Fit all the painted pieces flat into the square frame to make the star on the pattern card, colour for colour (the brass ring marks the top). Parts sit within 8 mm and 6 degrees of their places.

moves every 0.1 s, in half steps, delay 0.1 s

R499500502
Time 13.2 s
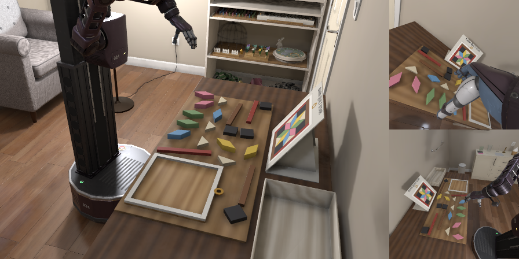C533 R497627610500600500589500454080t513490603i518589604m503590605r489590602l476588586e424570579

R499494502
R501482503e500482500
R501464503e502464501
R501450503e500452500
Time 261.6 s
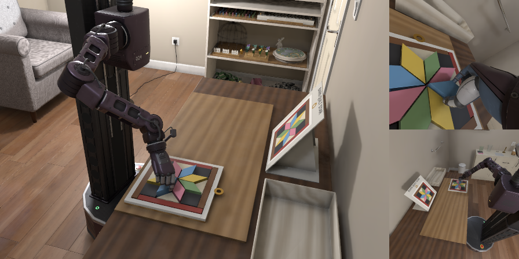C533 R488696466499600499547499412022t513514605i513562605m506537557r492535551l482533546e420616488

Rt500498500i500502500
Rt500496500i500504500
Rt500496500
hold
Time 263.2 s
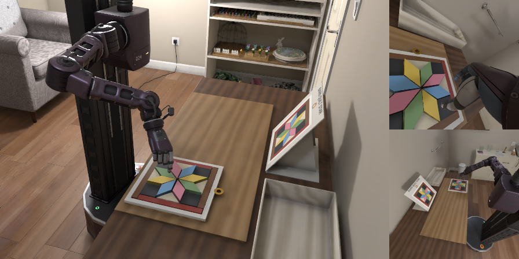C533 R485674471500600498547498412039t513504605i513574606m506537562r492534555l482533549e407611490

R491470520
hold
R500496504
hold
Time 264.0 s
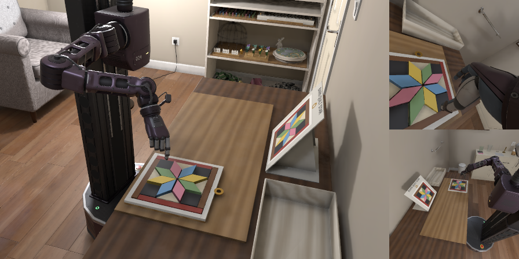C533 R483669475499600498547499412041t512503605i513576606m506537562r492534555l482532550e405611490

hold
hold
hold
hold
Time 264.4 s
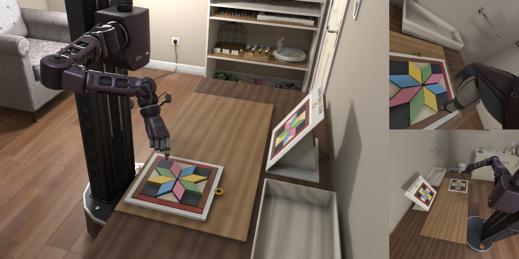C533 R483669475499600498547499412041t512503605i513576606m506537562r492534555l482532550e406611490

done
